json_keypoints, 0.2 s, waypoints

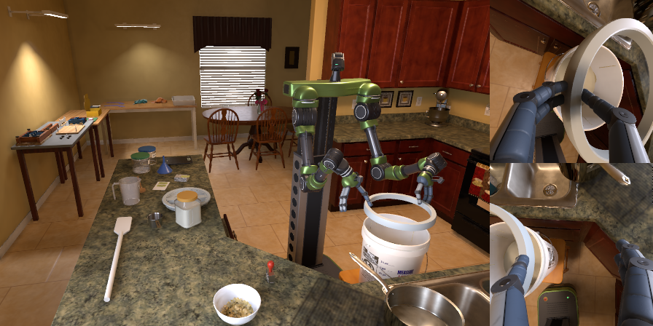R 625 -256 1170, 50 -1 -87, -1 -100 0, 126, tips 0 -75 146, 12 74 147, -12 74 147. L 630 149 1118, 35 -35 -87, 3 -92 38, 17, tips 0 20 145, 12 -13 146, -12 -15 145. Base. Camera 1669 -1215 1859, -87 35 -35, 37 93 1
{"right": {"points": [565.5, -255.2, 1274.3, 626.0, -182.9, 1170.2, 624.9, -329.0, 1170.5], "thumb": [0.0, -74.9, 145.6], "index": [11.5, 73.6, 146.7], "middle": [-11.5, 73.6, 146.7]}, "left": {"points": [588.1, 190.6, 1222.3, 630.2, 131.8, 1124.8, 629.0, 165.8, 1110.7], "thumb": [0.0, 19.6, 145.0], "index": [11.5, -13.3, 146.0], "middle": [-11.5, -15.2, 145.0]}, "base": [0.0, 0.0, 0.000]}

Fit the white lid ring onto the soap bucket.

{"right": {"points": [565.5, -255.5, 1274.2, 626.1, -183.2, 1170.2, 625.0, -329.3, 1170.5]}, "left": {"points": [588.5, 191.9, 1222.6, 629.9, 139.2, 1122.4, 629.1, 159.5, 1113.8], "thumb": [0.0, -6.1, 133.5], "index": [11.5, 7.4, 137.0], "middle": [-11.5, 7.2, 133.4]}}
